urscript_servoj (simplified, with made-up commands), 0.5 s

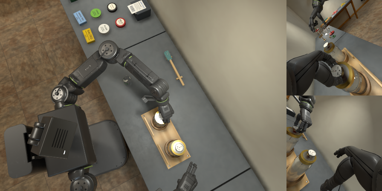R joints 88 84 -69 113 100 -49 -3, 511 -303 1084, 31 20 -93, 78 51 37, 81, tips 13 -10 103, 20 89 104, 5 89 105, -9 34 55, -18 33 49. L joints 105 28 -97 91 118 -55 -24, 510 -19 1014, -1 -2 -100, -15 99 -2, 33, tips 13 -15 105, 20 -61 105, 5 -60 105, -9 -35 47, -18 -35 43. Torso joints 654. Base. Camera 354 -159 2009, 9 27 -96, 95 -31 0
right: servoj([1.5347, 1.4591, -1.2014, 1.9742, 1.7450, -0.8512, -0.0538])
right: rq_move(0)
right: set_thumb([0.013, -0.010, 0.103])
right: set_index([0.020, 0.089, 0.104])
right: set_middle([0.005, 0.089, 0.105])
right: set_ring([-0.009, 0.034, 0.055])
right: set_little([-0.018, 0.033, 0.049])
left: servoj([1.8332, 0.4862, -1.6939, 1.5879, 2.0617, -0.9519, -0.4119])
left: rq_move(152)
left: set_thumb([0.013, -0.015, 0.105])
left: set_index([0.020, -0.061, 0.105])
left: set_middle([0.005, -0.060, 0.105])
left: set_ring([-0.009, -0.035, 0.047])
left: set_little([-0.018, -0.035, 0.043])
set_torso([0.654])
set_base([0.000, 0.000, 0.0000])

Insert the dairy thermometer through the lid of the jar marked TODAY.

right: set_middle([0.005, 0.090, 0.105])
right: set_little([-0.018, 0.033, 0.050])
left: servoj([1.8330, 0.4858, -1.6932, 1.5852, 2.0628, -0.9536, -0.4139])
left: rq_move(131)
left: set_thumb([0.013, -0.011, 0.105])
left: set_index([0.020, -0.064, 0.106])
left: set_middle([0.005, -0.063, 0.106])
left: set_ring([-0.009, -0.034, 0.047])
